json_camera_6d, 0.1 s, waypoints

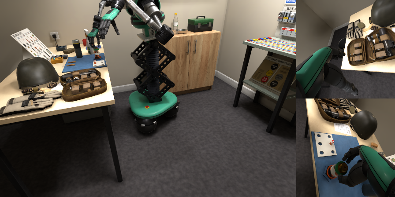R -439 -446 1458, 6 86 51, -43 48 -77, 42, tips 15 18 125, 24 75 125, 7 76 125, -10 40 66, -21 39 59. L -220 -367 990, 5 87 50, 69 -39 61, 96, tips 15 12 123, 21 -106 124, 4 -106 125, -12 -107 122, -28 -104 102. Base. Camera 1207, -5 -86 -51
{"right": {"position": [-0.439, -0.446, 1.458], "rotation": [0.901, 0.174, -0.396, -0.429, 0.479, -0.766], "gripper": 0.042, "thumb": [0.015, 0.018, 0.125], "index": [0.024, 0.075, 0.125], "middle": [0.007, 0.076, 0.125], "ring": [-0.010, 0.040, 0.066], "little": [-0.021, 0.039, 0.059]}, "left": {"position": [-0.220, -0.367, 0.990], "rotation": [-0.726, -0.311, 0.614, 0.686, -0.393, 0.612], "gripper": 0.096, "thumb": [0.015, 0.012, 0.123], "index": [0.021, -0.106, 0.124], "middle": [0.004, -0.106, 0.125], "ring": [-0.012, -0.107, 0.122], "little": [-0.028, -0.104, 0.102]}, "base": [0.000, 0.000, 0.000]}

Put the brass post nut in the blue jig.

{"right": {"position": [-0.440, -0.445, 1.455], "rotation": [0.521, 0.407, -0.750, -0.852, 0.303, -0.427], "gripper": 0.042, "thumb": [0.014, 0.018, 0.124], "index": [0.023, 0.076, 0.126], "middle": [0.007, 0.076, 0.125], "ring": [-0.010, 0.040, 0.066], "little": [-0.021, 0.039, 0.059]}, "left": {"position": [-0.220, -0.367, 0.989], "rotation": [-0.721, -0.314, 0.618, 0.692, -0.389, 0.608], "gripper": 0.096, "thumb": [0.015, 0.012, 0.123], "index": [0.021, -0.106, 0.124], "middle": [0.004, -0.106, 0.125], "ring": [-0.012, -0.107, 0.122], "little": [-0.028, -0.104, 0.102]}, "base": [0.000, 0.000, 0.000]}
